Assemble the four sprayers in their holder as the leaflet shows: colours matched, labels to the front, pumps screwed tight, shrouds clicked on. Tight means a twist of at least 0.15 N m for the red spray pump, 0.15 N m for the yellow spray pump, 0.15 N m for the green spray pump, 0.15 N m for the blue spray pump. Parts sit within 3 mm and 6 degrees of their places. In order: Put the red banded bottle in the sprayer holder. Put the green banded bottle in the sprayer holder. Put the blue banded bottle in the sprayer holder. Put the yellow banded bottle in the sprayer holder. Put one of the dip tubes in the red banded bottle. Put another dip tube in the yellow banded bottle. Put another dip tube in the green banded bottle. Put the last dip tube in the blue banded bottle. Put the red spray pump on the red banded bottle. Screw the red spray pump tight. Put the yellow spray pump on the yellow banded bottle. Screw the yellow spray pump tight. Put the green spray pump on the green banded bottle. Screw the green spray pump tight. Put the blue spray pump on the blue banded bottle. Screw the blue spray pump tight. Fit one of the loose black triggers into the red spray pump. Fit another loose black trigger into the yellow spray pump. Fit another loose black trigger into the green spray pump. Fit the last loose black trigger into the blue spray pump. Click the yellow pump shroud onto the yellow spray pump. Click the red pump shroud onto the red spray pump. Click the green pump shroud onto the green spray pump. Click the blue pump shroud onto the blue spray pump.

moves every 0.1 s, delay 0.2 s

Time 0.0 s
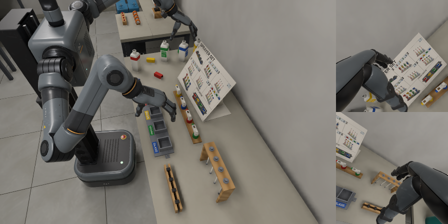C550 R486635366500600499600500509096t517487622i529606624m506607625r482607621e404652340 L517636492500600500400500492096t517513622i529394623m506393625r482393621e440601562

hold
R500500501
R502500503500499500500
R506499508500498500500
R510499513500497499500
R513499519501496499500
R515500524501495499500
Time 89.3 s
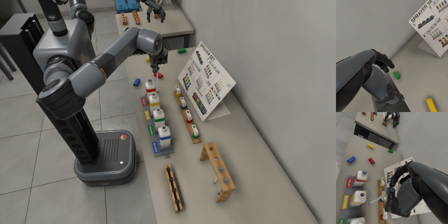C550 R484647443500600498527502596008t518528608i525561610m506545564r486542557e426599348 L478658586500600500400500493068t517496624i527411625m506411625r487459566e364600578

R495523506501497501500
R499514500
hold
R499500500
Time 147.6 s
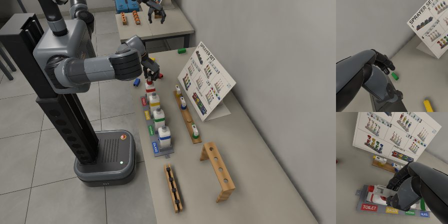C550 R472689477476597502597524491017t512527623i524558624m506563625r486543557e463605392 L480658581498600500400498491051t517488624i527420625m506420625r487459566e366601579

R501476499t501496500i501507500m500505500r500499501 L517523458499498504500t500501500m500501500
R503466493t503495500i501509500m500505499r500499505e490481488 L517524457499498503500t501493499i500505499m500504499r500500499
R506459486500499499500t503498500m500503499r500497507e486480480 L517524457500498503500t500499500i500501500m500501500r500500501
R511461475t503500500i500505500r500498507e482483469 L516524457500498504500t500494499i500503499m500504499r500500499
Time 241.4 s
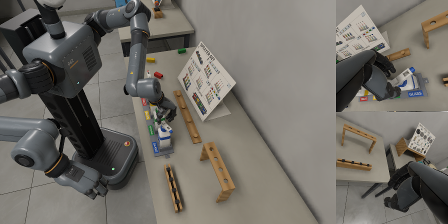C550 R440659310500600501594500466028t516524623i526569624m506569624r487540566e331611343 L494681393479597486421475444037t517480624i526427625m506427625r487460567e466597470

L500506500500497500500t500494500i500505500m500505500
L500512501500495499500m500505500
L501515501t500495500i500505500m500505500
L500515501500499500500t500495500i500505500m500505500
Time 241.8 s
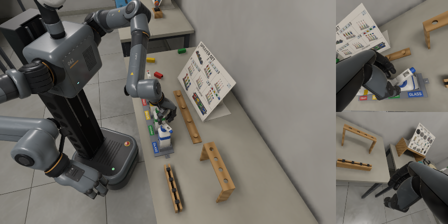C550 R440659310500600501594500466028t516524623i526569624m506569624r487540566e331611343 L494683393480597485423475441029t517476624i526430625m506430625r487460567e466598470

L500509501i500505500m500505500
L500502500t500495500i500505500m500505500
Lt500495500i500505500m500505500
Lt500500499i500505500m500501500
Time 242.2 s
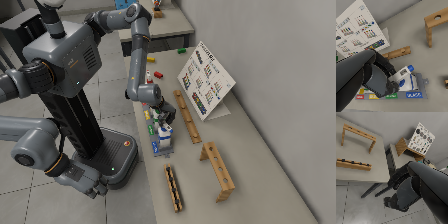C550 R440659310500600501594500466028t516524623i526569624m506569624r487540566e331611343 L494688394480597485424475440019t517471624i525436625m506436625r487460567e466600469

Lt501493498i500503499m500503498
L500500500500502500500t502481494i499507497m500508496r500500497
L500500500500509500500t503471489i499511495m500512494
L500500499500519500500t503470488i499514495m500513494r500500497e502495508
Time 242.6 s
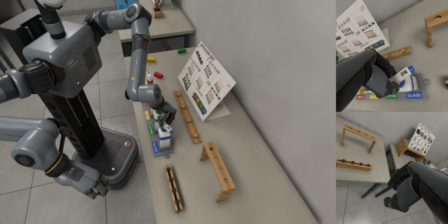C550 R440659310500600501594500466028t516524623i526569624m506569624r487540566e331611343 L494688393480597485424475440016t517471624i525438625m506438624r487460567e466600469

L500500499500531500500i499515495m500514494r500500497
L500499498499541501500r500500497
L500500498499546501500r500500497e509497522
L499500498500548500500r500500497
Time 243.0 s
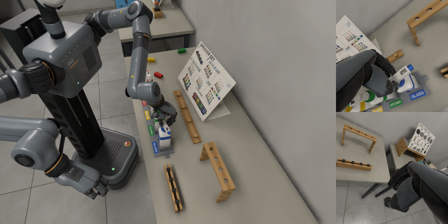C550 R440659310500600501594500466028t516524623i526569624m506569624r487540566e331610343 L494688393477597494407476472013t517468623i525438625m506439624r487460563e467599472

L498500498500548501500e509502521
L498500498500548501500r500499497
L498500498499549501500
L498501499499549501500e509512516
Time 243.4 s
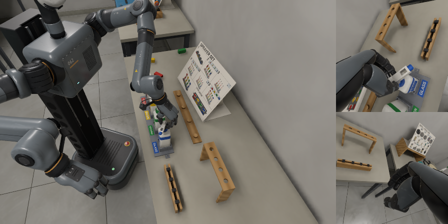C550 R440659310500600501594500466028t516524623i526569624m506569624r487540566e331610343 L494688393478597511412476541013t517468623i525438625m506439624r487460559e471599481

L498500500500548501500r500499499
L497500500500548501500
L498500500500548501500
L498500501501548500500
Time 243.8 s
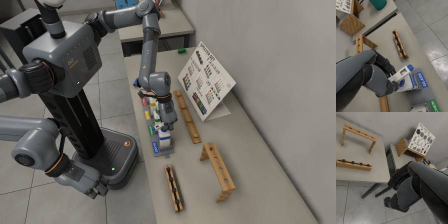C550 R440659310500600501594500466028t516524623i526569624m506569624r487540566e331610343 L493688392492597523464476590013t517468623i525438625m506439624r487458557e475604488

L498500502501548500500e503523493
L497500502501549501500
L498500502500549500500
L499500502500548500500e496516479
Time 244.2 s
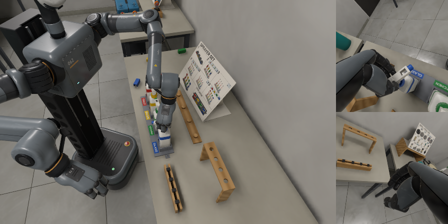C550 R440659310500600501594500466028t516524623i526569624m506569624r487540566e331610343 L493688393510597523533476591013t517468623i525438625m506439624r487458557e478615488

L499500503501548500500
L499500502501548499500
L499500502501545499500e490505475
L500500502501539499500
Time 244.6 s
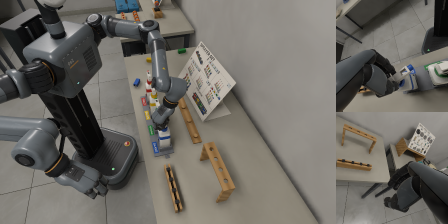C550 R440659310500600501594500466028t516524623i526569624m506569624r487540566e331611343 L493688393522597510586476545013t517468623i525438625m506439624r487458557e477623480

L501500502501529500500
L501500502500518500500i499517494m500511495r500499499
L500500502500509499500
L500500501t498471488m500509495
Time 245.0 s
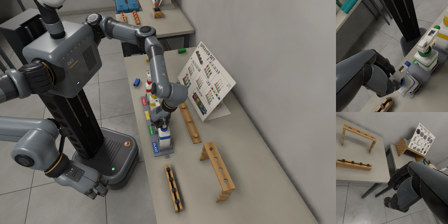C550 R440659310500600501594500466028t516524623i526569624m506569624r487540566e331610343 L493688393524597498597476497013t521468623i525437625m506441624r487458557e473626471

hold
hold
Lt496471488
Rt500496501i500505502m500496498
Rt500485502i501517503m500484487
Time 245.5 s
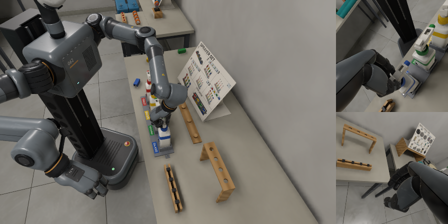C550 R440659310500600501594500466028t516524623i526569624m506569624r487540566e331610343 L492688393524597497597476492013t521468624i525437625m506442624r486457556e473626470

Rt500472501i502528501m500475468
Rt501469498i503530497m500481463 Lt495471488m500508496
Rt501476496m500491469
Rm500498481
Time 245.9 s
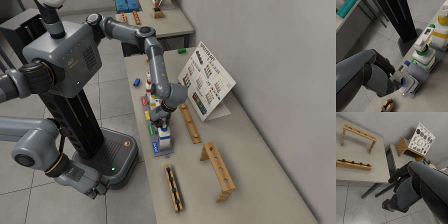C550 R440659310500600501594500466042t516511625i527585627m506553610r487540566e331610343 L493688393524597497597476493013t521468624i525437625m506442624r486457556e473626470

Rm500499490
Ri500501500
Rm500500498 Lt494472488
hold
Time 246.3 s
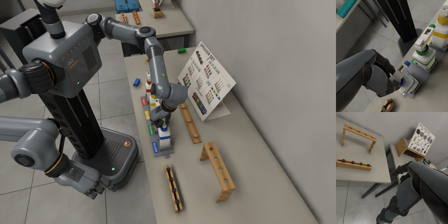C550 R440659310500600501594500466070t517488622i529605623m506544577r487540566e331610343 L492688393524597497597476493013t520468624i525437625m506441624r486457556e473626470

hold
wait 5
Lt493472488
hold
hold
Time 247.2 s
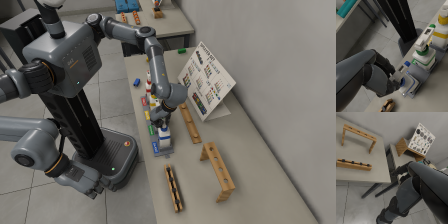C550 R440659310500600501594500466071t517487622i529605624m506544575r487540566e331610343 L492688393524597497597476493013t519468624i525437625m506441624r486457556e473626470

hold
hold
R507500506500498500500t500510502i500493501 L500499501t496479492i499513495m500507497
R514503511500497500500t500516502i499487501 Lt498493498i500505499m500502499
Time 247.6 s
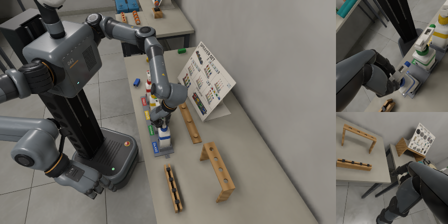C550 R440659310500600501594500466071t517487622i529605624m506544575r487540566e331610343 L492688393524597497597476493013t519468623i525437625m506441624r486457556e473626470

R522512517500495500500t500517497i499485499 L501498501t500501500i500499500m500499500
R528522522500494500500t500514492i499487494 L500495501t500501500i500499500m500498500
R530528523500493500500t500513486i499487487 L500486500t499501500i500498500m500498500
R530530523500493500500t500512487i499488486 L500477502500500500500t499502500i500498500m500497500
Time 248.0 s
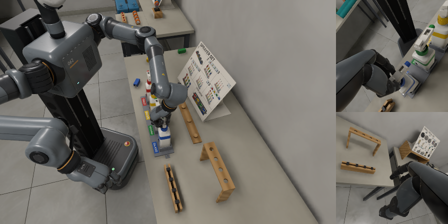C550 R448663316500600501596501472047t517504622i528590624m506544575r487540566e335609341 L493688394524597497597476492016t519470624i525435625m506440624r486457556e473626470

R531531524500493499500t500511492i499490490 L502469514498493501500t499505499i500495499m500494500r500501502e509481523
R531531525500493499500t500501500i500499500 L506466528496484501500t498506499m500493500r500501505
R531530525499493500500t500507498i499493497m500500498r500500498 L509472542495476503500t499504500i500498500r500501506
R531530525499492500500t500501499i500498499m500500499r500500501 L510480550494472504500t499501500r500501505
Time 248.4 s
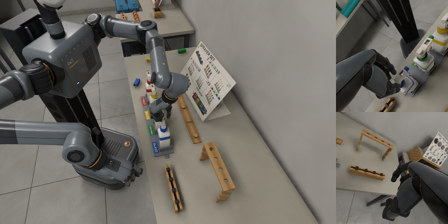C550 R461676326499600501598501482025t517518608i527575609m506544575r487540566e348607335 L493676397524597497597476500024t518473623i525431625m506435624r486458557e475621475

R531531524500492499500t500509496i499491495m500500498r500500499 L511487553494470504500i500501500r500501505e504491576
R531531523500493499500t500499499i500500501m500500501r500500501 L510490553494468504500r500501504e496492574
R531530523500493499500t500502499i500496499m500500501e542508497 L509492553494468504500r500501504e487493573
R531530524500493499500t500497501i500503501 L510492553495469504500e480492567
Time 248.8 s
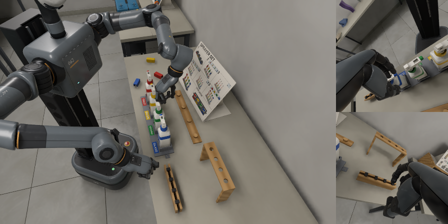C550 R475690337499600501600501494018t517523607i526570608m506544573r487540566e365609331 L498668419522598497588482543028t517476623i526431625m506431624r487459564e479615505

R531530524500493499500 L511492553495469504500e474492561
R530531523500493499500 L511492553495469504500e468492557
R528532520500493499500 L510492552496469504500e463491552
R525531517500494499500 L510492552496468504500
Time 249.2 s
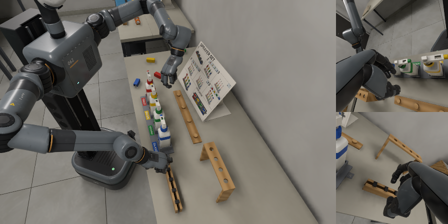C550 R488704347498600501600502505020t517521607i526572608m506544575r487540566e384614330 L502665443517598498558491581028t517476623i526431624m506431624r487460567e471612536

R516528511 L510492552496469503500
R507522505499499499500 L510491552497469503500
R502512500 L510491552498469503500
R500503499500500499500 L510491552498469503500
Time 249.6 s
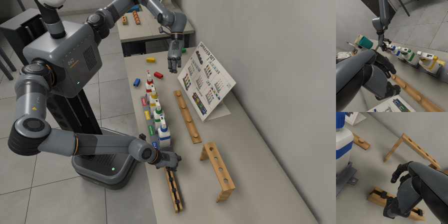C550 R497717354498600501599502512021t517520607i526572608m506544575r487540566e398622333 L507661466513599499514499599028t517476623i526431624m506431624r487460567e453608557

L510492552498468503500
L510492552498468503500
L511492553498469503500
L511492552499469503500
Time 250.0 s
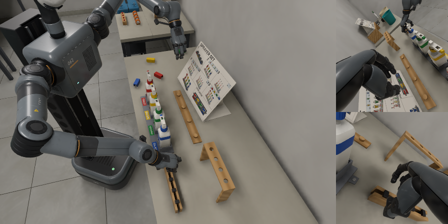C550 R497719354499600501599501512021t517520607i526572608m506544575r487540566e399625333 L511657490508600500465503594028t517476623i526431624m506431624r487460567e434605567

L511492552500468503500e472500506
L511492551500468502500e476500504
L510494550500469502500
L509499548500472503500
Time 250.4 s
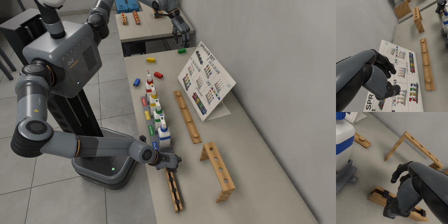C550 R497719354499600501599501512021t517520607i526572608m506544575r487540566e399625333 L516654513504600500425503566028t517476623i526431624m506431624r487460567e419604571

L507508533501480502500
L504515517501489500500
L502511505
L500504501
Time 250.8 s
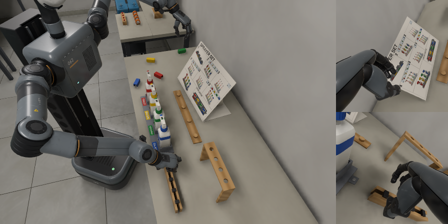C550 R497719354499600501599501512021t517520607i526572608m506544575r487540566e399625333 L519655531500600500406500534028t517476623i526431624m506431624r487460567e412602571

hold
hold
R501503499t500503500i500498500
R501508499t500505500i500496500
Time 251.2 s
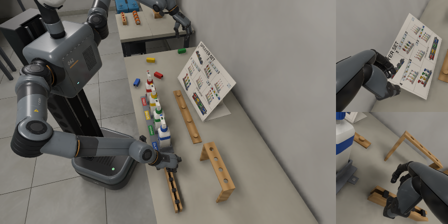C550 R497719354499600501599501512021t517520607i526572608m506544575r487540566e399625333 L519657531501600501406500533028t517476623i526431624m506431624r487460567e412602571

R500513499i500496500
R500514498i500496500
R500513499i500496500
R500509500t500501500i500496500
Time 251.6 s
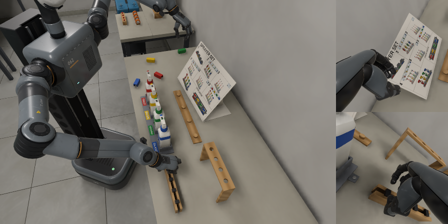C550 R498723353499600501599501512015t517525607i526569608m506544575r487540566e400627333 L519657531501600501406500533028t517476623i526431624m506431624r487460567e412602571

R500505500t500502500i500496500
R500501500500500500500t500503500i500496500
Rt500503500i500496500
Rt500503500i500496500
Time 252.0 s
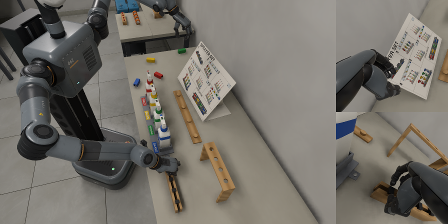C550 R498727353499600501599501512011t517527608i526564608m506544575r487540566e400630334 L519657531501600501406500533028t517476623i526431624m506431624r487460567e412602571

Rt500503500i500496500
Rt500503500i500498500
Rt500500499
Rt501502498i500497498m500500498r500500498
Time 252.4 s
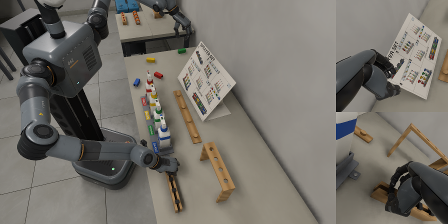C550 R498727353499600501599501512006t517530608i525560609m506544575r487540566e400630334 L519657531501600501406500533028t517476623i526431624m506431624r487460567e412602571

R500499500t501504497i500495497m500500497r500500497
R500493500
R500485500t500505499i499494498m500500497r500500497
R500474500m500500497r500500497
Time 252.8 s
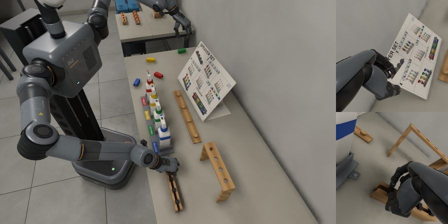C550 R498726353499600501599501512005t518530606i525559608m506544572r487540564e400630334 L519657531501600501406500533028t517476623i526431624m506431624r487460567e412602571

R500464500t501506499m500500497e496473500
R500454502t501507498i500494497m500500497r500500497e494467501
R499448504500501501500m500500497
R498447510500502502500
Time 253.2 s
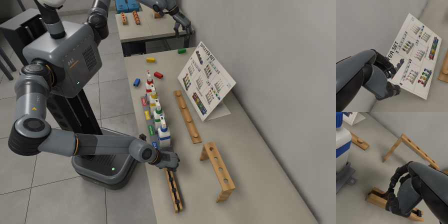C550 R498713353499600501599501512004t517530608i525558609m506544569r487540561e398622333 L519657531501600501406500533028t517476623i526431624m506431624r487460567e412602571

R498448516501503503500m500500497r500501498
R498451523501504504500
R498455530500505505500
R497461538500506506500m500501498r500501499e506480508
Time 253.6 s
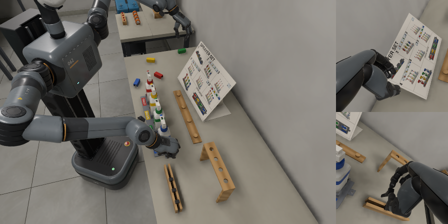C550 R497690359497600502600503508004t517530608i525558609m506544566r487541559e393610333 L519657531501600501406500533028t517476623i526431624m506431624r487460567e412602571

R497465543501507506500e512480511
R496471546500508506500e516482513
R495476549500509507500
R496478550500509507500
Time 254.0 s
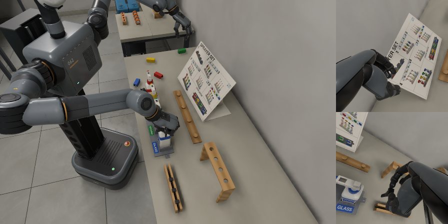C550 R495673376489599503599511498005t517530608i525558609m506545563r487542557e395602337 L519657531501600501406500533028t517476623i526431624m506431624r487460567e412602571

R496480550500509507500
R495482550500509507500e526483525
R495486547499508507500e526484527
R497499533499505505500e521493520
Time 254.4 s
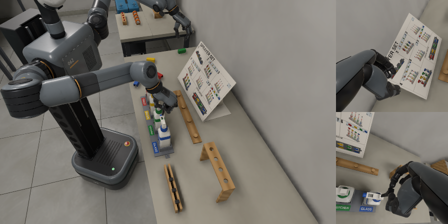C550 R493664398479598505596521484005t517530608i525558609m506545563r487542557e405596344 L519657531501600501406500533028t517476623i526431624m506431624r487460567e412602571

R499510518500503503500e513500511
R499510506
hold
L500499499
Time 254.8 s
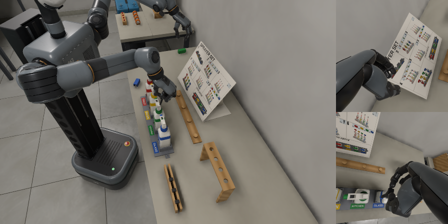C550 R492664411473596506593528477005t517530608i525558609m506545563r487542557e414592353 L519657532501600501406500533028t517476623i526431624m506431624r487460567e412602571

R500500500
B500500501
B500500509
B500500523
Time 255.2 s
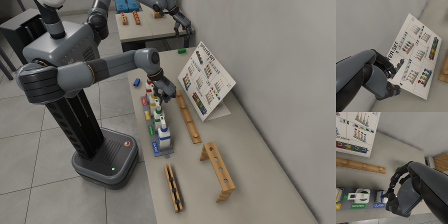C550 R491665411473596506593528477005t517530608i525558609m506545563r487542557e414592353 L519657531501600501406500533028t517476623i526431624m506431624r487460567e412602571

L499500501 B500500540
R500499503 L499500503 B500500554
L499500504 B500500563
B500500568
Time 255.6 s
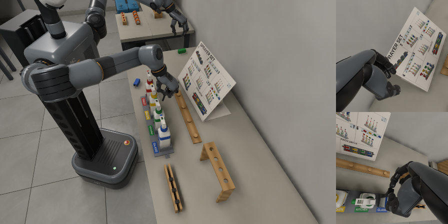C550 R495665420473596504595528485005t517530608i525558609m506545563r487542557e421592356 L513657543500600501403500525028t517476623i526431624m506431624r487460567e405602573

L499500500 B500500568
L499499499500499500500 B500500564
B500500557
L500500499 B500500546
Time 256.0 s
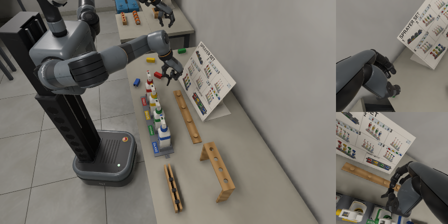C550 R500665448472596498596528505005t517530608i525558609m506545563r487542557e441592369 L492657572500600501400500505028t517476623i526431624m506431624r487460567e381602578

B500500532
L501500498 B500500516
R500500497 L502499497500501501500 B495500504
B482500499
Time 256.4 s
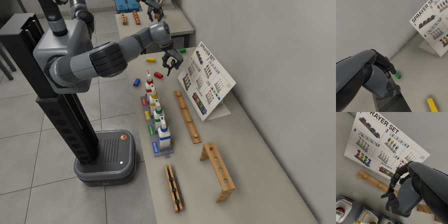C550 R501665465473596495595528517005t517530608i525558609m506545563r487542557e453592381 L477657587500600501400500491028t517476623i526431624m506431624r487460567e364602579

B469500498
B465500500
B472500500
B486500500
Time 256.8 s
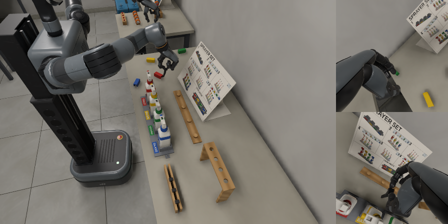C550 R492665464472596495594528517005t517530608i525558609m506545563r487542557e446592380 L469657586499600501400499492028t517476623i526431624m506431624r487460567e356602579

hold
L510505500500500501500
hold
hold
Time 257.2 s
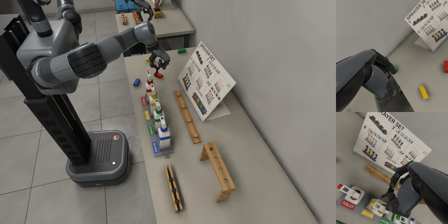C550 R486665463473596495595527517005t517530608i525558609m506545563r487542557e439592380 L462657585500600501400500492028t517476623i526431624m506431624r487460567e348602578

hold
hold
hold
hold
